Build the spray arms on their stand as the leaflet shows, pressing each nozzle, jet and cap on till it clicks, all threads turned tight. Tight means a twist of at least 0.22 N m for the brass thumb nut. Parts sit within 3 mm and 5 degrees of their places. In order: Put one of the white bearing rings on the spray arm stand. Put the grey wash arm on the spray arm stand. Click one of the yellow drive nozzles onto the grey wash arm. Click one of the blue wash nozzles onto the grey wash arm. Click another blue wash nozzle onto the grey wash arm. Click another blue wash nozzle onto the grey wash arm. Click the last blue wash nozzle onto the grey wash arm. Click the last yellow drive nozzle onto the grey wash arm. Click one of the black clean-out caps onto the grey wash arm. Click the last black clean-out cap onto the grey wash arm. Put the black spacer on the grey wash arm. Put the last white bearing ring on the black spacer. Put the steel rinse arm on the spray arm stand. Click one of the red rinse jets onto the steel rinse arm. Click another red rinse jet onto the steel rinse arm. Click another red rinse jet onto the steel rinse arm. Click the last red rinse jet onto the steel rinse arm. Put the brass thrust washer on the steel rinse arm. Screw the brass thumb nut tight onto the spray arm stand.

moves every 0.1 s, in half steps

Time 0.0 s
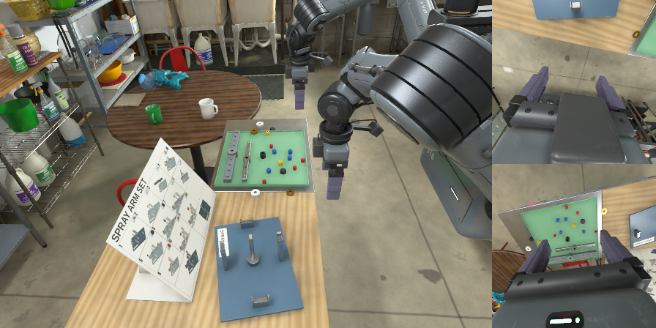C539 R537631496500600500491500400094e610544507 L543632393500600500509500600094e546536321

hold
L498488494501500502500
L497468487502498503500
L496442475508498507500
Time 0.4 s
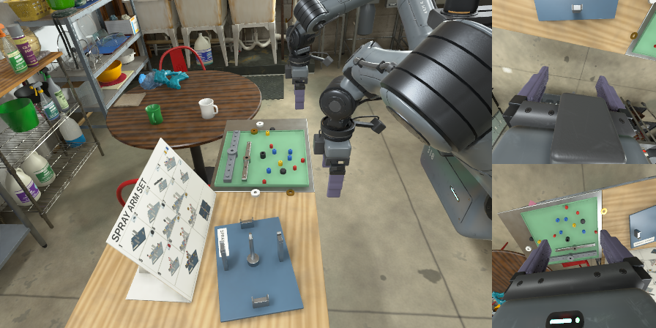C539 R537631496500600500491500400094e610544507 L542627391498600502508499600094e547534318

L497422467510498510500
L502412460511498511500
L507410457514498512500
L511424461511498511500
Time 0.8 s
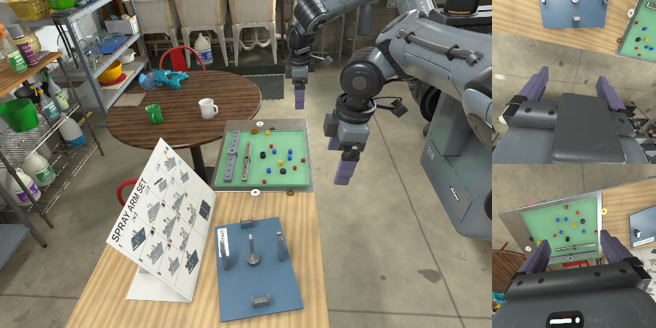C539 R537631496500600500491500400094e610544507 L543608382489599512507489599094e556529300

L511444469506500508500
L506466482504500505500
L502486493
hold
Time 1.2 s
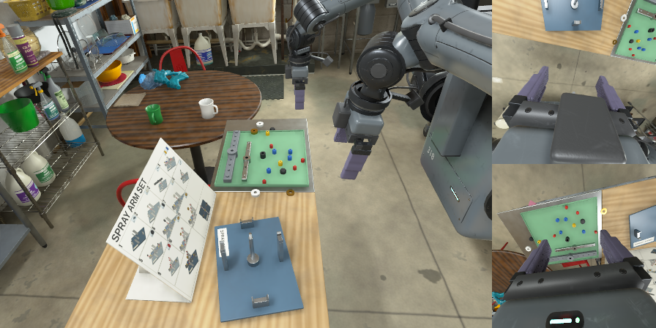C539 R537631496500600500491500400094e610544507 L544602379486598514508487599094e562528292

hold
hold
R500492500e500492500 L500494500e504490499
R500482500e500482500 L500482500e504478499
R500470500e500470500 L501470502e502468499
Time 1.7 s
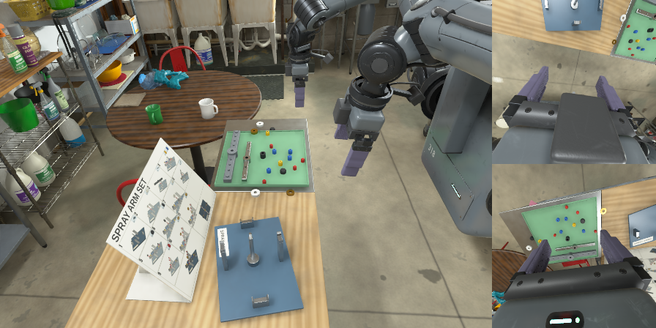C539 R537628496500600500491500400094e610542507 L544599379486598514507487599094e562525292

R500460500e500462500 L500460500e500462500
R500450500e500456497 L500450500e502458499
R500448500e502454496 L500448500e504456499
R500456500e502458499 L500456500e503458500
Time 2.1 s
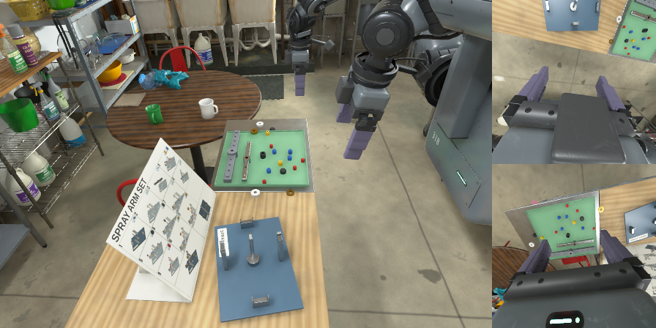C539 R537618496500600500491500400094e610533506 L545589379486598514507487599094e563516292

R500460500e500460500 L498460501e500460500
R500464500e498462501 L498464501e497462500
R500462500e500460500 L500462500e499460498
R500460500e500458500 L500460500e502460499
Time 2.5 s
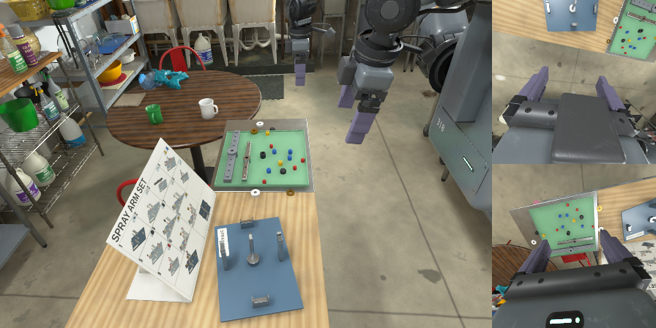C539 R537609496500600500491500400094e610524506 L544580379486598514507487599094e563508292

R500460500e500460500 L500462500e500460500
R500462500e498462501 L500462500e499460498
R500458500e500460500 L500458500e500460500
R500458500e500460500 L500458500e500460500
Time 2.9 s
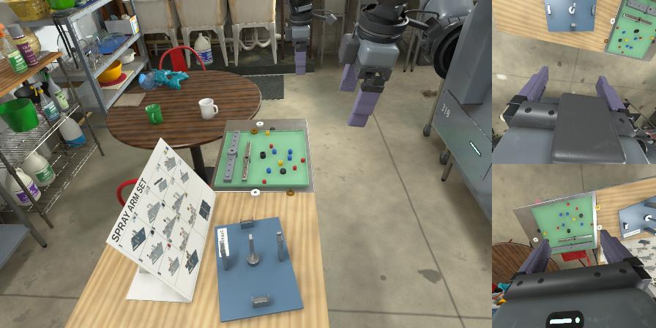C539 R537601496500600500491500400094e610515506 L544572379486598514507487599094e563499292

R500462500e500460500 L500462500e500460500
R500462500e500460500 L500462500e500460500
R500462500e500460500 L500460500e500460500
R500462500e500460500 L500460500e499460498
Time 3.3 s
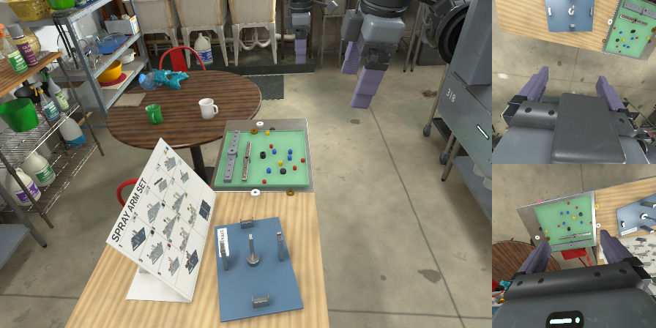C539 R537592496500600500491500400094e610506506 L544562379486598514507487599094e563490292

R500468500e497462502 L500468500e497462500
R500476500e496470505 L500478500e494468499
L500490500
hold
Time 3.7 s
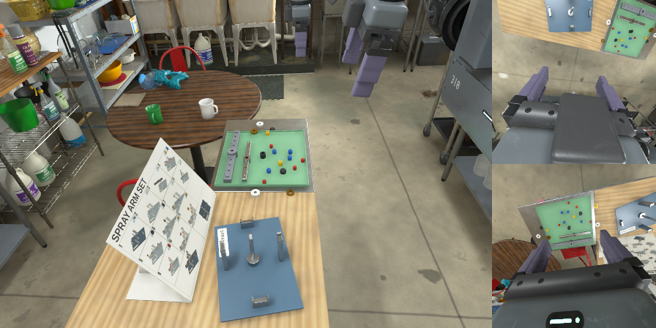C539 R537588496500600500491500400094e609500507 L544558379486598514508487599094e562483292

hold
hold
hold
hold
B500493506
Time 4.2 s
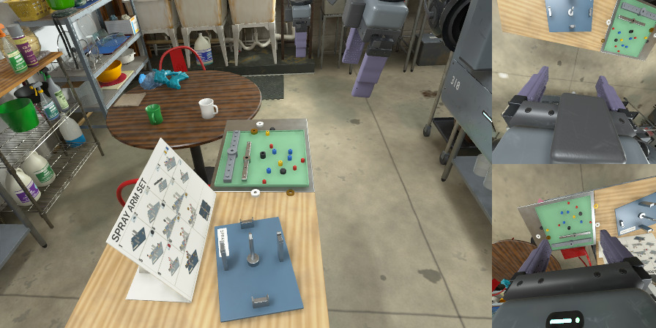C539 R537588496500600500491500400094e610500507 L544558379486598514507487599094e562483292

B502480518
B504464532
B505453543
B505448547
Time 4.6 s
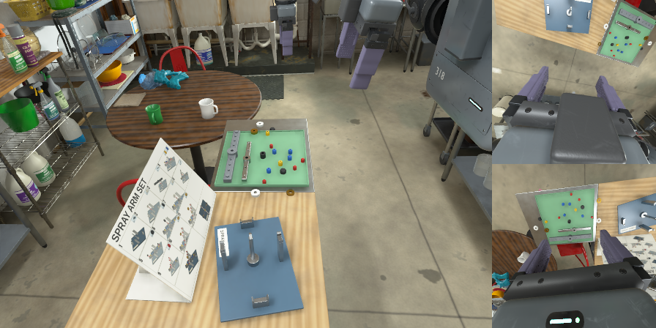C539 R525588503500600500501500400094e598500519 L544558387484598513497487599094e570483301

B505449546
B505457539
B504470528
B502486513
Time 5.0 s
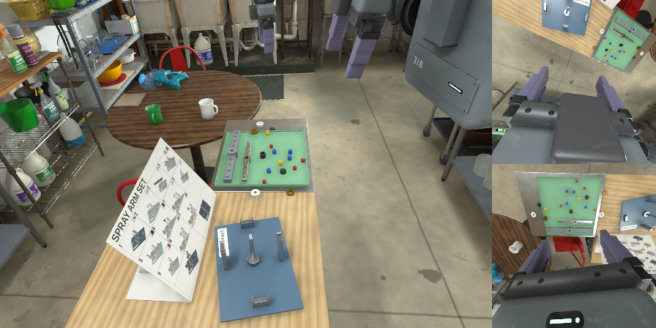C539 R511587510500600500512500401094e580500534 L543558396483598511486487598094e578483315

hold
hold
hold
hold
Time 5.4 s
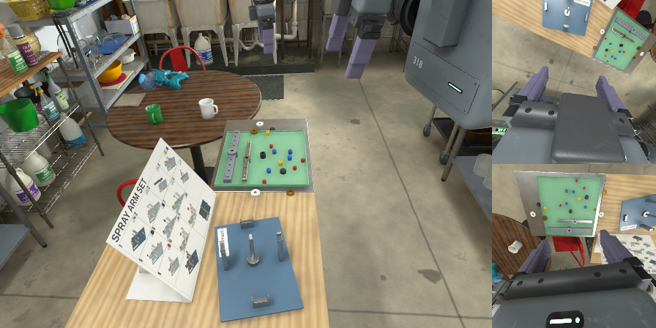C539 R512588509500600500512500401094e580500535 L543558396483598511487487598094e578483315

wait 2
R501502504
R500504510501498502500
R502506519501496504500
R502510526501494504500
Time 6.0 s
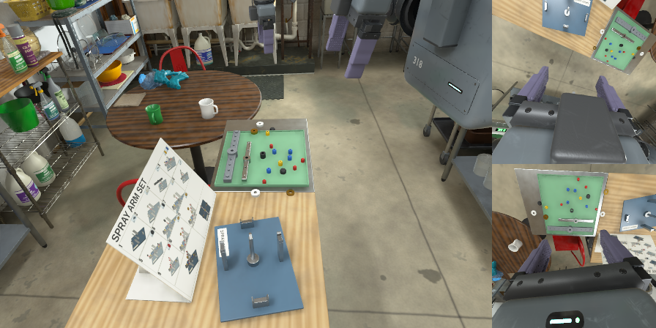C539 R512588511499600500513501401094e581501536 L543558396483598511487487598094e578483315

R504514535501490504500
R504518540502488506500
R507524545503486508500e528518519
R510530548503484508500
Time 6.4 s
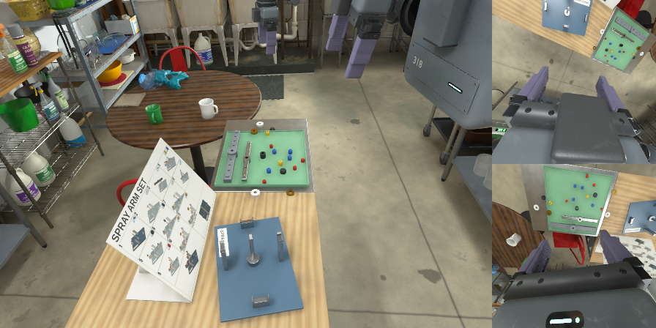C539 R512592519495600501520502402094e586505540 L543558396483598511487487598094e578483315

R512536549503482508500
R512542549503480508500e531538527
R514550545506476508500e529544528
R515556539508472507500e526548528
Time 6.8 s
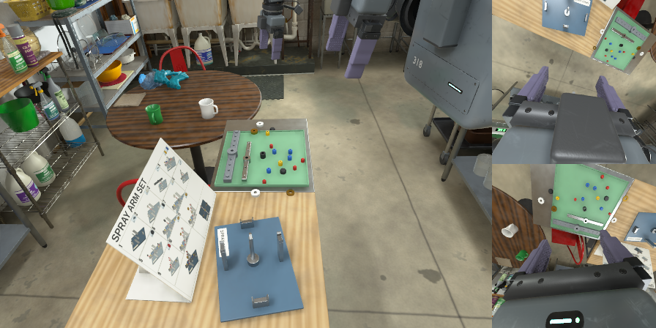C539 R515602531488599503537507407094e593513546 L543558396483598511487487598094e578483315

R515562532506470505500e522552526
R514570525506466505500e520558525
R512574516508462504500e516562523
R508576504510458503500e506564521
